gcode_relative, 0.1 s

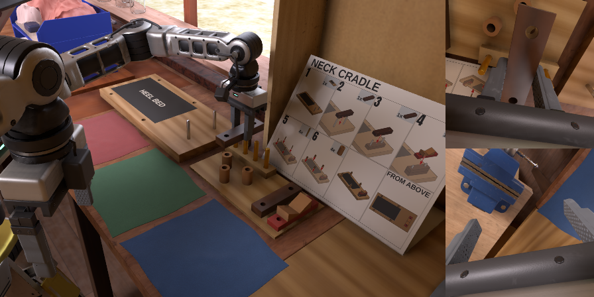R 302 -159 1155, 0 0 -100, 0 100 0, 110. L 508 334 1010, 1 0 -100, -71 71 0, 33. Base. Camera 520 -501 1517, -6 83 -56, 100 8 1

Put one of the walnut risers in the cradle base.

T2 G91 G1 X-8.6 Y9.3 Z-0.5 A-0.1 B0.3 C-0.4 S0.0
